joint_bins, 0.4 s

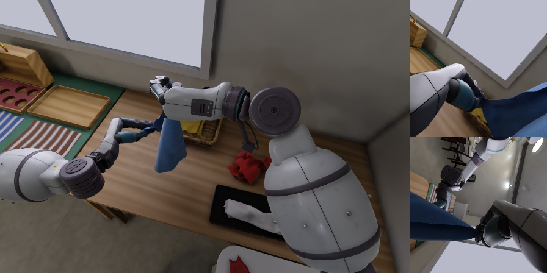R joints 102 42 -57 101 136 -50 -121, 738 36 452, 53 79 -31, -78 60 19, 0, tips 17 51 153, 30 62 155, 5 63 154. L joints 70 49 -59 129 -12 -81 147, 744 145 218, 80 -46 -39, -53 -84 -10, 0, tips 20 -49 154, 31 -64 155, 5 -58 153. Torso joints 409. Base. Camera 441 -191 777, 54 22 -81, 46 -89 7

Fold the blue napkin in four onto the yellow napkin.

126 138 124 132 134 137 158 0 128 128 128 128 128 128 128 128 128 137 145 130 137 152 134 104 0 128 128 128 128 128 128 128 128 128 129 128 128 128
